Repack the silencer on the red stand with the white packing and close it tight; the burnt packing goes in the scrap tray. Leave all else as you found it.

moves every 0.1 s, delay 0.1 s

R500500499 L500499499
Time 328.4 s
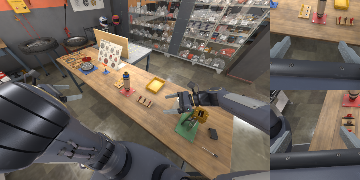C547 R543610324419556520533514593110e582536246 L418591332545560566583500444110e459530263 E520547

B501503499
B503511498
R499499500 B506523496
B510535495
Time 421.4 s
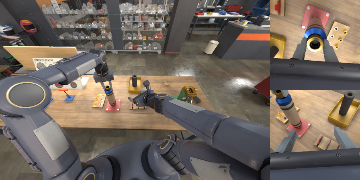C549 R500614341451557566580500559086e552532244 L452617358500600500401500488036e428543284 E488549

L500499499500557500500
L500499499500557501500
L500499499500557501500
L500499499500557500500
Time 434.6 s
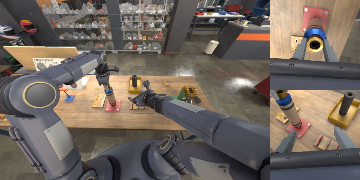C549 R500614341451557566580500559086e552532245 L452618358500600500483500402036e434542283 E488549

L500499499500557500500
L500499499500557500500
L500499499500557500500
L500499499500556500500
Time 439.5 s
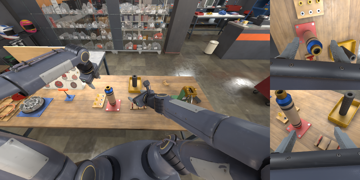C549 R500614341451557566580500559086e552532245 L434601355494595531521471593070e413539263 E488549

L473492494513488501500
L474491494513489501500
L474491494514489501500
L474491494514489501500
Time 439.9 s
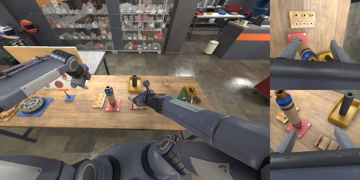C549 R500614341451557566580500559086e552532245 L423597353486587547506453588070e414536250 E488549

L475491493513489501500
L478492494511491501500
L483494495508493501500
L491496497505496500500
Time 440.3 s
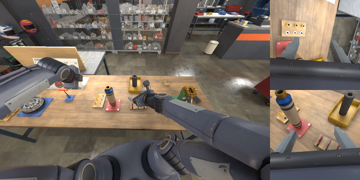C549 R500614341451557566580500559086e552532245 L414594351478578558495439579070e416535240 E488549

L497498499
hold
hold
hold
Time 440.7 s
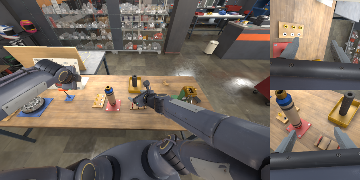C549 R500614341451557566580500559086e552532245 L413594351478577559494438578070e416535239 E488549

hold
hold
hold
hold
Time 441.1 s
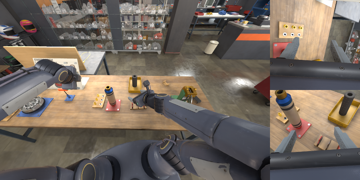C549 R500614341451557566580500559086e552532245 L413594351478577559494438578070e416535240 E488549

hold
hold
hold
hold
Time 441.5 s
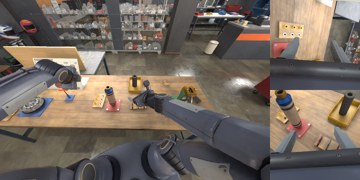C549 R500614341451557566580500559086e552532245 L413594351478577559494438578070e416535240 E488549

done
